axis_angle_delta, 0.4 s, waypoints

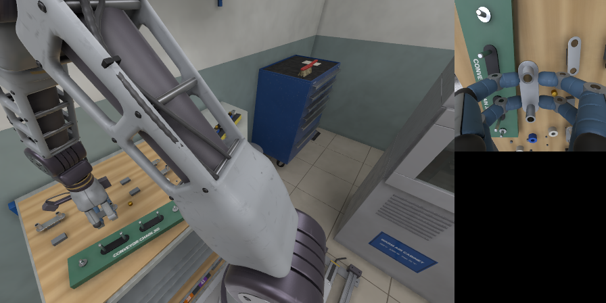R 724 147 90, 1 0 -100, 99 -13 1, 19, tips 18 -19 130, 18 16 130, -18 17 130, -18 -18 130. Base. Camera 242 127 604, 51 -57 -65, -74 -67 0

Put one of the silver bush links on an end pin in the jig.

position: -5.5 6.9 -1.1; rotation: 0.02 0.00 -1.00 3.6; gripper: 0.4; thumb: 0.0 0.5 -0.2; index: 0.0 -0.8 -0.3; middle: 0.0 -0.9 -0.4; ring: 0.0 1.0 -0.5
